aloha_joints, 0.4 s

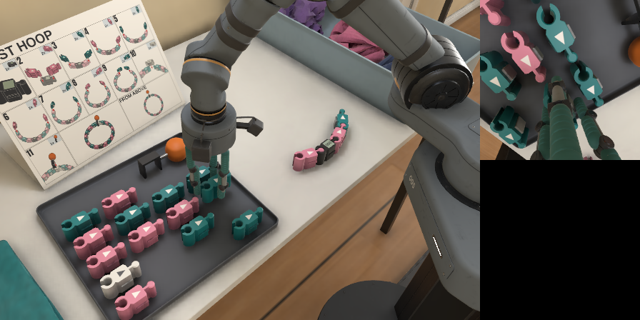R joints 59 -58 42 106 -9 37 -59, 514 -136 49, 0 1 -100, 75 -66 -1, 42. Torso joints 737. Base. Camera 493 463 766, -4 -68 -73, -100 3 3
[1.023, -1.012, 0.737, 1.844, -0.155, 0.652, -1.036, 0.33, 0.737, 0.000, 0.000, 0.000]

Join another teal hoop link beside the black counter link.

[1.053, -1.009, 0.559, 1.923, -0.187, 0.762, -1.006, 0.24, 0.737, 0.000, 0.000, 0.000]
